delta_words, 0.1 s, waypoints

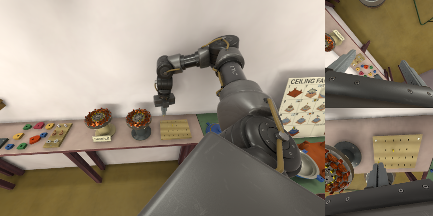R 9 528 526, -1 100 0, 97 1 25, 2. L -555 190 109, 0 100 0, -69 0 -72, 110. Base. Head -46 43. Camera 688, 0 68 73, 100 0 0

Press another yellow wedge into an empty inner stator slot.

R left 77 up 55 near 23 ccw 15 close 2 L right 0 tipaway 0 B500500500 E502499
